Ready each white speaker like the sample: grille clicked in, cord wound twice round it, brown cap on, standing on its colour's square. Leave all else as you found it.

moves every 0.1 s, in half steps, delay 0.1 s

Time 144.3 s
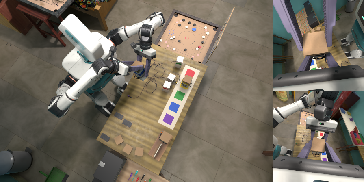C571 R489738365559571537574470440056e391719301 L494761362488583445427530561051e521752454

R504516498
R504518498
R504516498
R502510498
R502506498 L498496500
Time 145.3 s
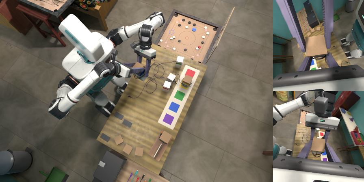C571 R490742365559571538574470439058e392720299 L494761361488583445427530561051e521752454

hold
R498498502
R498496500500502500500
R492490497500504502500
R485484489500508504500
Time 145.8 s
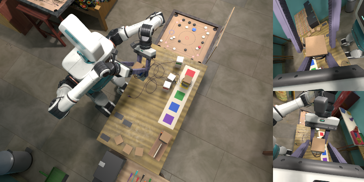C571 R490742365560571537573470439081e391720300 L494760361488583445427530561051e521752454

R472478480503516510500
R462482471503524514500
R461508467503528516500 L504498500500496502500
R463540465503530518500e464490501 L508496495500490502500
R469568462503530520500e466496496 L515496491498482504500
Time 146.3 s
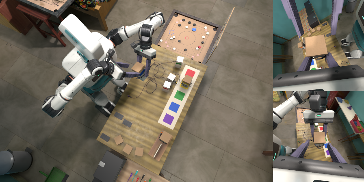C571 R481741358558577527563480425081e385717301 L495760361488583445425529560051e521752454

R469584462503530520500 L521494486498474504500
R471592464503532518500 L527494484498468506500
R471592464503532518500 L529494482498464506500e494484502
R471592464503530520500 L529494484496464506500
R471590464503530520500 L529492484496464506500
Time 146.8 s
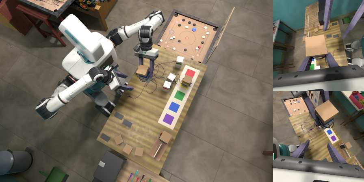C571 R472767346548587513537493407081e377718298 L502759357502581442409525532051e519749454

R471590466503532520500e494498500 L531494484496464506500
R469590466501532520500e496496504 L531494484499464508500
R469590466501530520500e502500500 L529494486499466508500
R471590466503530518476e508504497 L529494486498466506500
R469592466503532518500e512504497 L529494484496464506500
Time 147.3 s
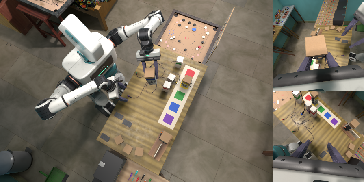C571 R464792337534594504509501400081e377718298 L511758353516581444402519499051e518745450

R467590466503532518500e518504497 L531494486496464506500
R469588466503530520500e522506496 L531494486498464506500
R469590466503530520500e528510496 L531498486498464506500
R467590464503530518500e527512492 L531506484496464506500
R463590465503528516500e526526478 L535514483496464506500
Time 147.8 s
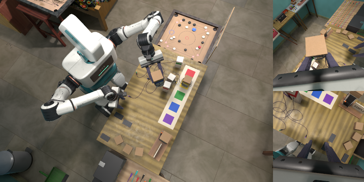C571 R457815328518598500481503402057e382720297 L519758349528582450406513468051e517741446

R463590465501528516500e525550458 L537526481498464506500
R463590463501528516500e520572444 L539534479498466506500
R463584465503524514500e510582441 L541538479496466506500
R468574470503520512500e502582448 L541538479496464506500
R476554478501516508500e502564466 L541538479498464506500
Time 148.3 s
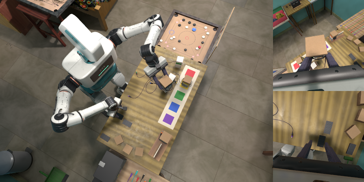C571 R447839319504600500457502410057e387735285 L529766343539583460422506438051e517741439

R487532485500510506500e501536482 L539538479498464506500
R496512494 L539538481496466506500
L537542483496468506500
R500500500498500500500 L527554486498474504500
L515570491498480502500
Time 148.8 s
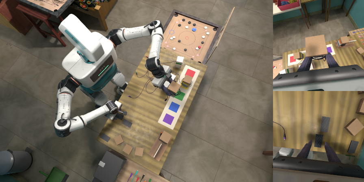C571 R444846316500600500451500413057e388744280 L541780338545585473448500415051e517744427

L504584498
L496594504500496500500
L492598505
L492594503
L496586502
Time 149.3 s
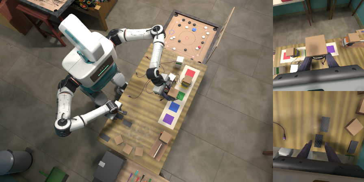C571 R444846316500600500451500413057e388744280 L540803338546585475453500412051e521753428

L498578502e508528503
L498574500e506526502
L502570498e506528500
L510566495
L515560491
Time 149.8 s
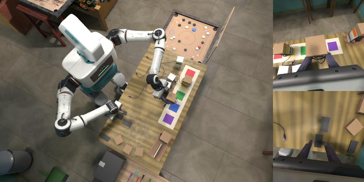C571 R444845316500600500451500413057e388744280 L541827337546585475453500412051e523763428

L523556486
L529552484
L531550484
L529546486
L523540488
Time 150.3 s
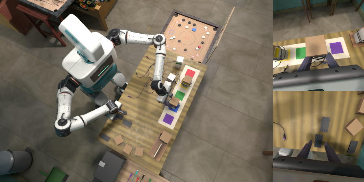C571 R444846316500600500451500413057e388744280 L548841334546586476453500412051e523770424

L515532491
L508520495
L502508498
hold
hold
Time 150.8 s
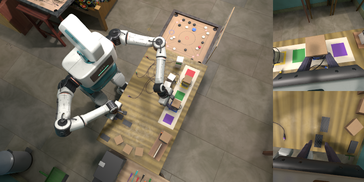C571 R444846316500600500451500413057e388744280 L551847332546585475453500412051e523774422

hold
hold
hold
hold
L500500502
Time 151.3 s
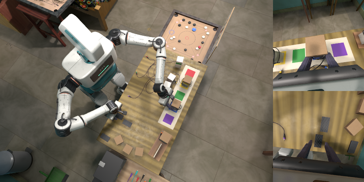C571 R444846316500600500451500413057e388744280 L551847332546585475453500412051e523775422

L500502502
L500506500
L502508500
L502506500
L500502500
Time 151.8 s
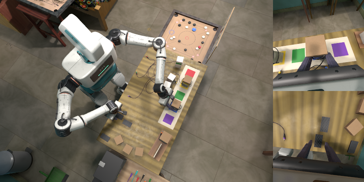C571 R444846316500600500451500413057e388744280 L551849332546585475453500412051e523775422

hold
hold
hold
L500504502
L500506502
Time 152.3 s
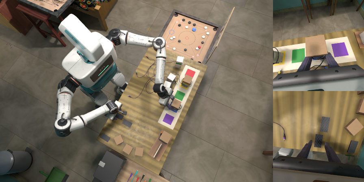C571 R444846316500600500451500413057e388744280 L551849332546585475453500412051e523775422

hold
R500500500
hold
hold
L500506502500500502536
hold
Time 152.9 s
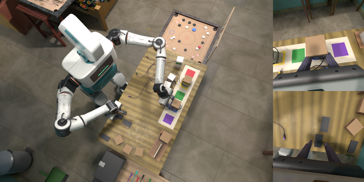C571 R444846316500600500451500413057e388744280 L551849332546585475453500412051e523775422

hold
hold
hold
hold
L498496500
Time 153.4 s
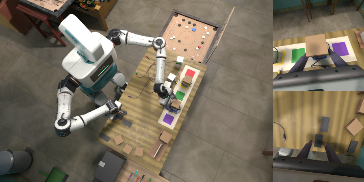C571 R444845316500600500451500413057e388744280 L551850332546585475453500412087e523776422

L494490502
L488478507
L483464511
L475450514e501466512
L465438517
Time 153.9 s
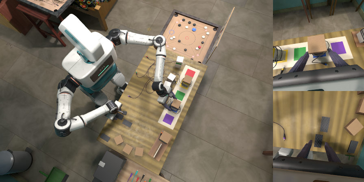C571 R444846316500600500451500413057e388744280 L548844334546585475453499412087e524773424

L462428523
L458420525
L462424533502500502484
L475436544502498504500
L494458561505496510500
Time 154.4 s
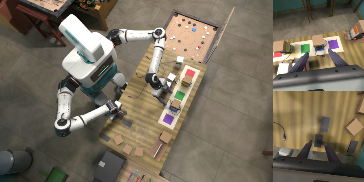C571 R444845316500600500451500413057e387744280 L538823342545586475453500412087e524763431

L516482579507494514500
L531498592507494518500
L537504598507492518500e498506580
L539506599507492518500e492502579
L539508599509492517500e489508575
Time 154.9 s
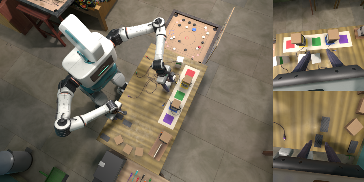C571 R444845316500600500451500413057e388744280 L545820368533593483459498409071e523762454

L539508599509492519500
L541506597509492519500
L539508599509492517500
L539508599507492518500
L539506599507492518500
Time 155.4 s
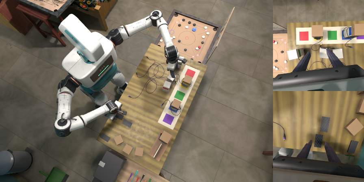C571 R444846316500600500451500413057e388744280 L555822393518598491465498406071e520765468

L539506597509494517500
L537506594509494517500
L534504588507492516500
L527502570507494512500
L517502545505496508500
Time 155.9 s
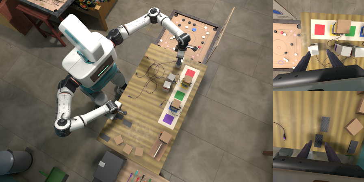C571 R444845316500600500451500413057e388744280 L565823418502600498471499404071e517768477

L510502521
L505502508
L502500502502500500500
hold
hold
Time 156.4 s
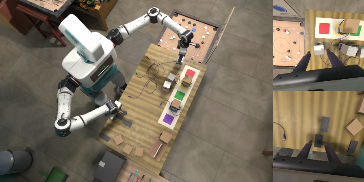C571 R444845316500600500451500413057e388744280 L566824423499600500472500404071e516769477

L500500500
hold
hold
hold
hold
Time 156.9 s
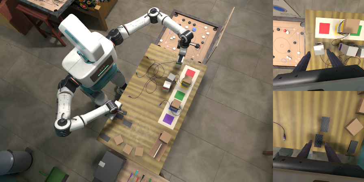C571 R444845316500600500451500413057e388744280 L566824423500600500472500404071e516769477

L500498500
hold
hold
L500500498
hold
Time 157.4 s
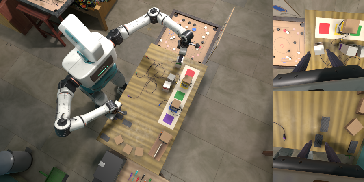C571 R444845316500600500451500413057e388744280 L566823423500600500472500404071e516769477

L500502500
R500506500 L500508500
R500514500 L500518498
R502522500 L502534496e498502502
R502530500e507526491 L502552496e500506504
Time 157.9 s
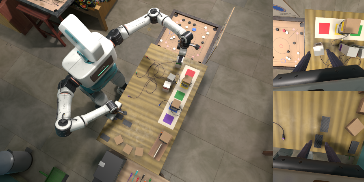C571 R444847316500600500451500413057e388745280 L566826422500600500472500404071e516769477

R500530500e505532488 L500566498e500514504
R500526500e503528490 L500576500e502518506
R502516502 L500572500e500516502
R502508500 L500562500
R500504500 L500542500
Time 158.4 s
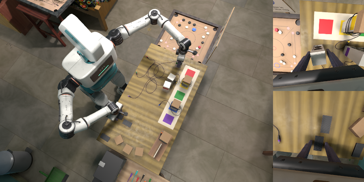C571 R445854316500600500451500413057e390751278 L567845422499600500472500404071e517772477

L500526500
hold
L500502500
R500500500500500500460 L500500500500500498460
R500500500500500500460 L500500500500500498460
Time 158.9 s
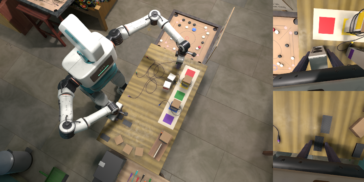C571 R445854316500600500451500413057e390751278 L567850422500600500472500404071e517774477

R500500500500500500460 L500500500500500500460
R500500500500500500460
R500500500500500500490 L500500500500500500460
R500500500500500500490 L500500500500500500490
R500500500500500500490 L500500500500500500490
L500500500500500500490
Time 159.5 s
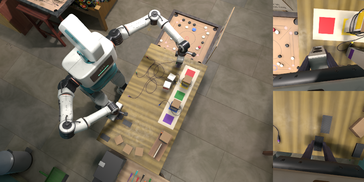C571 R445854316500600500451500413037e390751278 L567850422500600500472500404049e517774477

hold
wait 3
R500486500 L500486500
R502468502502500498500 L498470502498502500500
R504444506502494496500 L490446505496508498500
R511422509501486492500 L480428507492516497500
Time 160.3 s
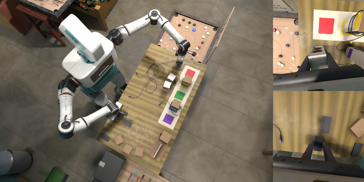C571 R445849316501600500452501412037e387749278 L566846422500600499471499404049e515773480

R519410517501478488500 L473414510488524497500
R526404522503472486500 L467410512486530497500
R530402524503470484500e471472508 L463412513484532497500
R530404526505468482500e471474508 L463416509484532497500
R530406526505468482500 L460424495484532495500
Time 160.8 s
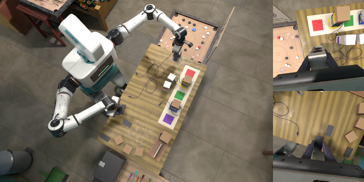C571 R451824321514599504475507404037e378741280 L558822425503599485448489416049e507772491

R530410526505470482500 L456434479484534495500
R528416526503470484500 L455444465484534497500
R528422526503472484500 L452452453484532497500
R528424526503472484500 L452456449484532495500
R528424524505472484500e498488506 L452454447482534495500
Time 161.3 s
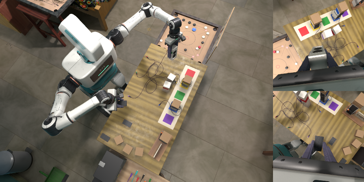C571 R459800329528595513505512401037e376738281 L545806417500595470424481438049e505772493

R528424526505472484500 L450454447482534497500
R528424526503474484500 L450454449482532497500
R526426526503474484500 L450454449482532495500
R526424526503472484500 L450454451484532495500
R528424526503472484500 L450454451484532495500
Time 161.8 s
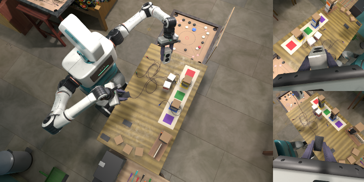C571 R466781335536590523530512405037e378736283 L533795404494590456409477466049e507770492

R526424528503474484500 L450456449482532495500
R526424528505474484500 L450454451482534495500e509484485
R526424526505472484500e525488514 L450454451484534495500e511478481
R528426530503472484500 L450454451484532495500
R531428536503474484500 L450454451482532497500
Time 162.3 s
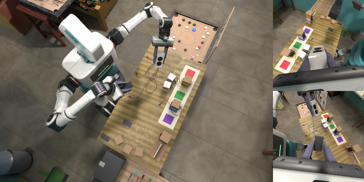C571 R473759343541583537556509417037e384733286 L519782390483583446402479500049e510766487

R540440547503474484500 L450454453482532497500
R548452557503476486500 L450454453482532495500
R548470557503480488500 L448454454484532495500
R542486551503486490500 L448454454484532495500
R529500534502492494500 L448454454482532495500
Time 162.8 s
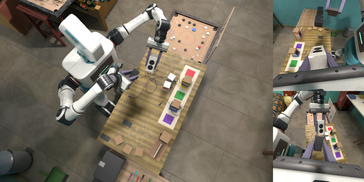C571 R484744356542577548574502433037e398730293 L505770377468575441407486533049e515761478

R515506517 L448454454482532495500
R507504508500500498500 L453458457484530495500e513478455
L457464463486528497500e509478459
L470472474490520497500
L483482485494510498500
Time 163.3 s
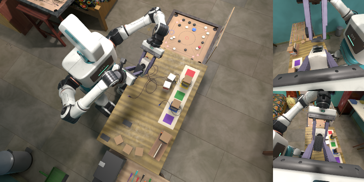C571 R489745361542575550577500436037e403730295 L492758365454567442420497560049e519756466

L494492494496504500500
L498498498
hold
hold
hold
